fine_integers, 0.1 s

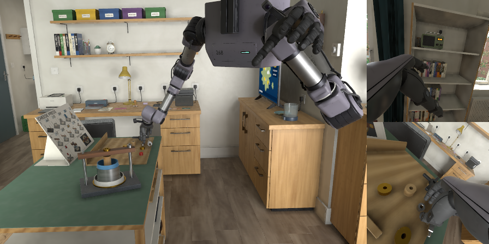R -35 -749 41, 6 -4 -100, -50 -86 1, 32, tips 15 23 124, 23 70 125, 5 70 125, -11 40 66, -27 38 59. L 566 430 598, 79 -15 -59, -46 -78 -42, 96, tips 15 12 123, 26 -105 124, 5 -106 125, -16 -106 122, -40 -102 103. Base. Camera 1095 722 607, -69 -68 -24, -70 71 -2
-3470,-74861,4077,30093,-8129,1004,3162,1524,2306,12413,2251,6968,12517,500,6968,12525,-1128,3986,6608,-2703,3751,5925,56591,42963,59799,-24857,9572,-13324,9600,1501,1198,12309,2592,-10542,12444,500,-10619,12530,-1612,-10635,12167,-3972,-10203,10318,0,0,0

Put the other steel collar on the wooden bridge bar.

-2891,-75175,2673,30080,-8110,1004,1781,1527,3080,12412,2149,6195,12518,500,6095,12525,-1142,3987,6543,-2726,3731,5904,56593,42961,59810,-24860,9572,-13324,9600,1500,1195,12310,2592,-10540,12445,500,-10616,12531,-1612,-10635,12167,-3972,-10201,10319,7,3,0
